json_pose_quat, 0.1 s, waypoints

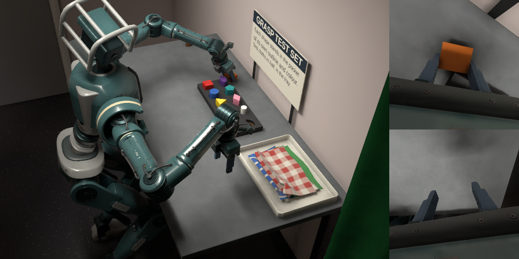R 336 -438 164, -1 2 -100, 17 -99 -2, 65. L 639 218 27, 40 14 -90, 34 -94 0, 51. Base. Camera -114 -1416 1247, 25 71 -66, 94 -33 0
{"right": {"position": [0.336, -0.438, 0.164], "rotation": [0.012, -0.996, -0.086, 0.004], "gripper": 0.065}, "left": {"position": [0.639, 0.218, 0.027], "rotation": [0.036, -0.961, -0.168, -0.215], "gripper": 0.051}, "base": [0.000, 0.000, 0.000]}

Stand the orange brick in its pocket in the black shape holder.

{"left": {"position": [0.640, 0.218, 0.061], "gripper": 0.041}, "base": [0.000, -0.001, 0.000]}
